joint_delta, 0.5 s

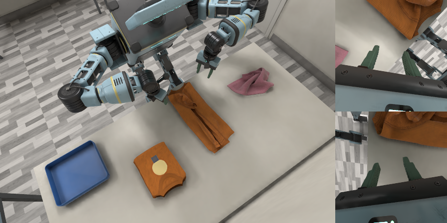R joints 141 50 -99 130 -77 75 -34, 398 -153 109, 1 19 -98, 92 37 8, 56. L joints 133 46 -90 131 99 -80 23, 389 128 109, 2 -18 -98, -88 -46 6, 56. Torso joints 306. Base. Camera 867 -329 999, -40 17 -90, 52 85 -7

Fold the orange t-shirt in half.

R487429490548435454753500 L486424483530435532438500 B500500500
